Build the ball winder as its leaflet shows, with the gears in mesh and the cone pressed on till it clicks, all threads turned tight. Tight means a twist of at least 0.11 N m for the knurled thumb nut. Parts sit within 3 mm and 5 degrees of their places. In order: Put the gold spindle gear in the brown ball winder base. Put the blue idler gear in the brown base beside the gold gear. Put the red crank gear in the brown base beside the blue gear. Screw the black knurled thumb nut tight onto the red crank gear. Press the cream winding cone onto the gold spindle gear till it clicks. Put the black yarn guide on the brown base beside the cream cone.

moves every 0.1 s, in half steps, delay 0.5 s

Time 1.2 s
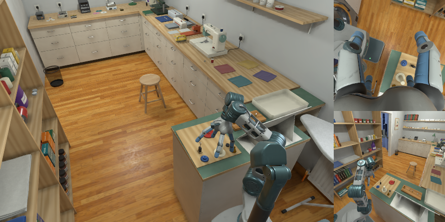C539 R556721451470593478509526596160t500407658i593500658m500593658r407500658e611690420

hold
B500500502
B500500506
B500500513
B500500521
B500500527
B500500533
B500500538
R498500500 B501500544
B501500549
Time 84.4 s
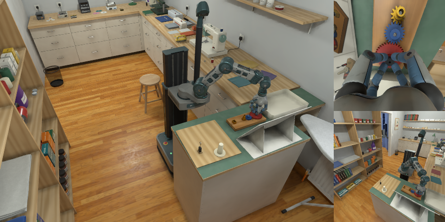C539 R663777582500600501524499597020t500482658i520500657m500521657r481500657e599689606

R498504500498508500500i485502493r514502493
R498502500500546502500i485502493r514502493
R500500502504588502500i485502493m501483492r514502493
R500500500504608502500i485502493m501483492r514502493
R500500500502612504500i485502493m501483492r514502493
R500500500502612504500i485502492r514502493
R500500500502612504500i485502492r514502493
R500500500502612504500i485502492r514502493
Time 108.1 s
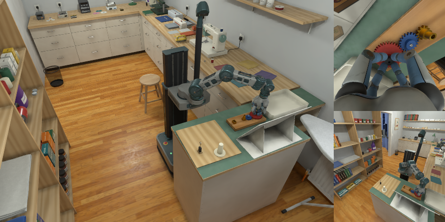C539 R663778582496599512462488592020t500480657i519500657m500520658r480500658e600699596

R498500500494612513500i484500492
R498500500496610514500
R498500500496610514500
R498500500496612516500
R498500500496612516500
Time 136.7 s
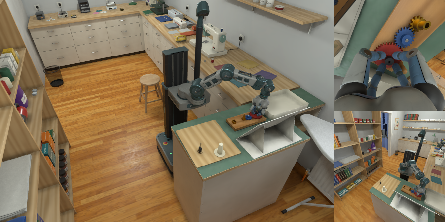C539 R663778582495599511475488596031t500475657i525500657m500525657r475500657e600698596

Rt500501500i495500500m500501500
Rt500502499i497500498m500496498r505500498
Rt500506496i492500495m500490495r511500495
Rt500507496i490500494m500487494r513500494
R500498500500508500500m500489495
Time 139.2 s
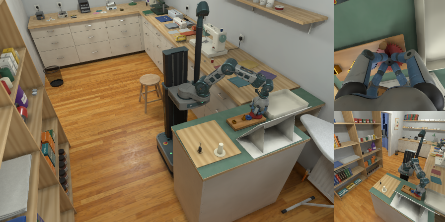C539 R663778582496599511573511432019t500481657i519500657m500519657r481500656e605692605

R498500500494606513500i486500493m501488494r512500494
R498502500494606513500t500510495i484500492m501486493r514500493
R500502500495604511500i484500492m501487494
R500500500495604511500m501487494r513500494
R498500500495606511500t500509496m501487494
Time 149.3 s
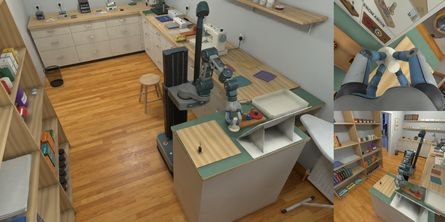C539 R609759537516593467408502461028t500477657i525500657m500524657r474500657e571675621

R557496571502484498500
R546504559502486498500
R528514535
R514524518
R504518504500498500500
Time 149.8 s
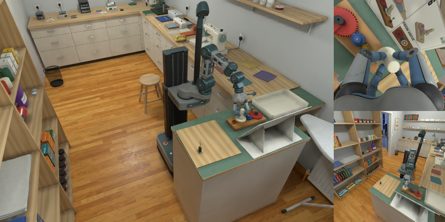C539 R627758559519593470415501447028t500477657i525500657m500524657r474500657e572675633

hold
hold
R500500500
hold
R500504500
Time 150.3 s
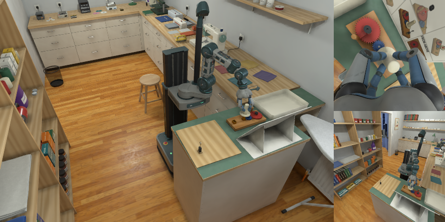C539 R637760572522594473420502440028t500477657i525500657m500524657r474500657e574675637

R500512498
R500518498
R500518500m499477488
R500512500
hold
hold
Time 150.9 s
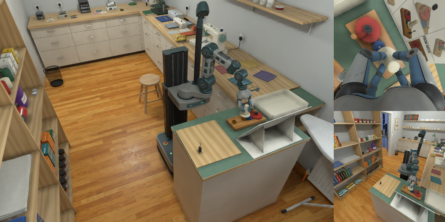C539 R637762572523594473421502439028t500477657i525500657m500524657r474500657e574675637

hold
R500508500
R500516500
R500516500
R500512500
R500512500
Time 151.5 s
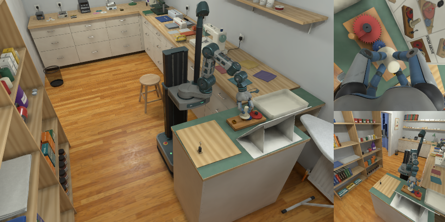C539 R637765572523594473421502439028t500477657i525500657m500524657r474500657e575675636

R500514500t500513494i480500490m499477487
R500514500m499477488
hold
R500504500
R500494500502502500500
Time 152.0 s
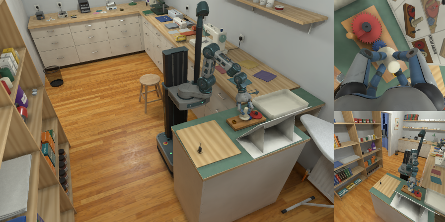C539 R637768572523594473421502439027t500477657i525500657m500524657r475500657e576675635

R502494500500514500500
R502494500500528500500m499477488
R502496500500534500500
R502498500500534500500
R500502500498522500500
R500504500m499477488
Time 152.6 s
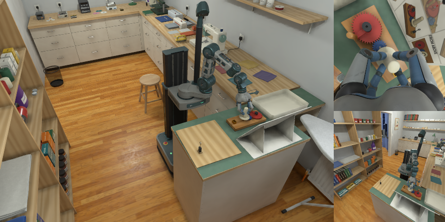C539 R637768572523594474420502439028t500477657i525500657m500523657r475500657e576675635

Rm499477488
Rm499477488
Rm499477488
Rm499477488
Rm499477488
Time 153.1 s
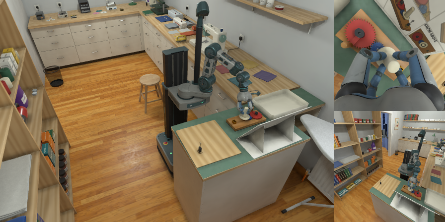C539 R637767572515594469408502461028t500477657i525500657m500523657r475500657e579675637

Rt500507498i490500496m499488495r511500496
Rt500500501i499500500m500500499r501500500
Rt500498500i502500500m500502500r498500500
Rt500496500i504500500m500504500r496500500
Rt500492499i507500500m500508500r493500500
Rt500492500i507500500r492500500
Rt500495500i504500500r496500500
Rr499500500
Rr501500500
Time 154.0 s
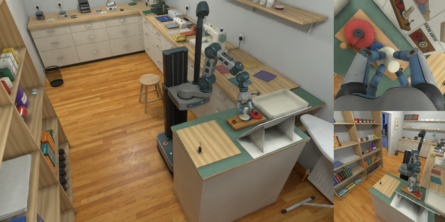C539 R637768572515594468408502462032t500475658i527500657m500526657r472500657e580675637

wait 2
R500480500
R500456500
R500432500
R496420498
R480426484502500502500
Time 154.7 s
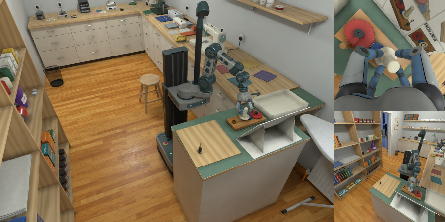C539 R637768572515594468408502462048t500467657i533500657m500533657r466500657e580675637

R459442467t500505500i496500500m500495500r504500500e485500504
R435474449500502502500e484500496
R420500437500502504500t500505500i496500500m500495500r504500500
R411512430t500501500i499500500m500498500r502500500
R409514430500502500500t500506498i491500497m500491497r509500497
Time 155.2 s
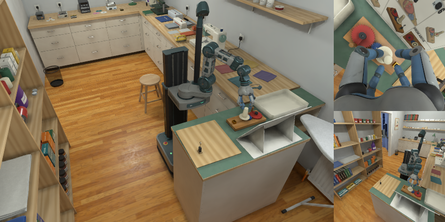C539 R637753572516593468408502461048t500467657i533500657m500533657r467500657e576675640

R409514432t500503499i496500499m500496499r503500499
R411514432t500507497i489500496m500489496r510500496
R411514432500502498500t500497502i503500502m500504502r497500502
R411514432500502496500t500496502i504500502m500505502
R409514432501500494500
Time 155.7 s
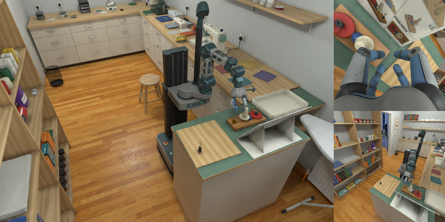C539 R618749557513594468407500462037t500472657i529500657m500528657r471500657e571675637

R411512430
R411512432502500496500
R411514432503500494500
R409514430501502494500
R409514430501502494500
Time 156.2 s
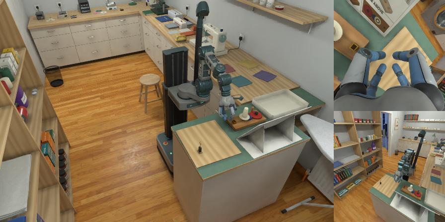C539 R594753539515594468407502463033t500473657i526500657m500525657r474500657e565675628

R411514432501500494500
R411514432501500494500
R414514436501500494500
R422514441501500494500
R444516458
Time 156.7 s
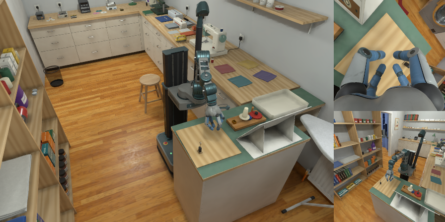C539 R570757520519594470407507464035t500472658i527500657m500527657r473500658e557675610

R467518474500500498500
R487512489
hold
hold
hold
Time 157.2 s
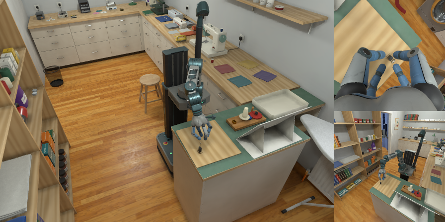C539 R548760504523593472408512464035t500472658i527500657m500527657r473500658e543679591

hold
R500516500
R500534500500502498500
R502552500
R500562500
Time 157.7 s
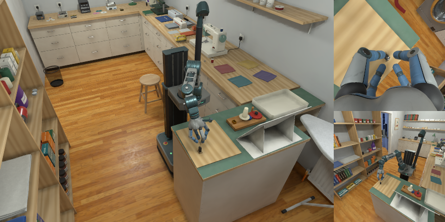C539 R545763501524593472408513464035t500472658i527500657m500527657r473500658e539681586

R500560502
R500554502
R500542500
R500532500
R498516500
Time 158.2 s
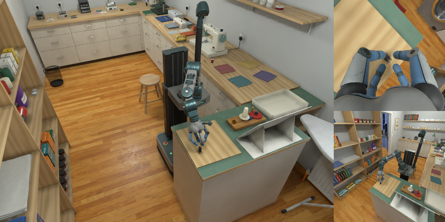C539 R546771501525593472408514464035t500472658i527500657m500527657r473500658e539682584

hold
R500500502
Rt500505500i496500500m500495500r505500500
hold
Rt500506500i496500500m500495500r505500500
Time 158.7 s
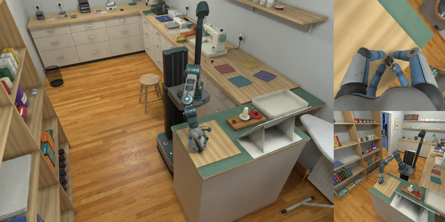C539 R546783501524593472408514464035t500472658i527500657m500527657r473500658e539685580

Rt500505500i496500500m500495500r505500500
Rt500505500i496500500m500495500r505500500
Rt500506500i496500500m500495500r505500500
Rt500506500i496500500m500495500r505500500
Rt500506500i501500500m500495500r501500500
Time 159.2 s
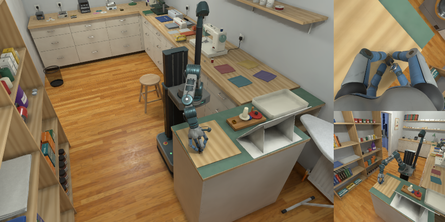C539 R545783501524593472408513464027t500477658i524500657m500523657r476500658e539685580

Rt500501500i501500500m500495500
Rt500503498i494500498m500496498r506500497
Rt500507495i488500495m500491494r512500494
Rt500511494i484500493m500486492r517500492
Ri485500493m500485492r517500492
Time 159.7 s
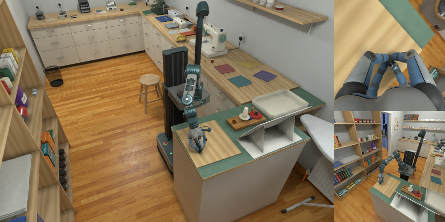C539 R545783502524593472408513464012t500485658i520500658m500516658r481500658e539685580

hold
hold
R500486498
R500474498
R500470500
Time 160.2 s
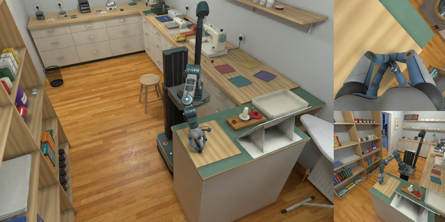C539 R545783502524593472408513464009t500487657i519500657m500515657r483500657e539685580

R500476500
R500484500
hold
R500500500
hold
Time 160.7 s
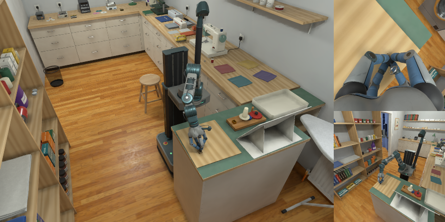C539 R546779501524593472408513464009t500487657i519500657m500515657r483500658e539684581

hold
R511488509500500502500
R524476521498500504500
R548468541497500506500
R566466560497500508500m499485492
R577468569497502508500
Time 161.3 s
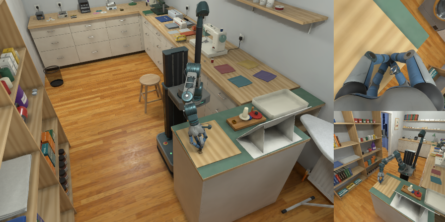C539 R545777501524593472408513464009t500487657i519500657m500515657r483500658e539683582

R583472571497502508500m499485492
R585478572499500508500m499485492
R584482574m499485492
R584486574502500504500m498485492
R584488574502500504500m498485492
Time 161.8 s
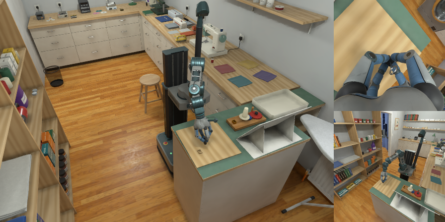C539 R556770511520593469407508464009t500487657i519500657m500515657r483500658e547679593

R586492574502498504500m498485492
R584494574m498485492e531500562
R582496573504500500500m498485492
R584498574506500501500m498485492
R584502574508498499500m498485492
